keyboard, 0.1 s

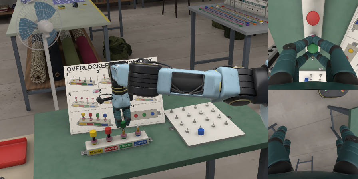R 829 490 1140, 0 100 0, -100 0 3, 112, tips 19 -66 131, 19 66 131, -19 66 131, -19 -66 131. L -82 663 1117, 0 100 0, -26 0 97, 0, tips 19 5 131, 19 -6 132, -19 -7 131, -19 4 131. Base. Camera 770, -2 42 91, 100 5 0

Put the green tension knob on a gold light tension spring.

L> f1
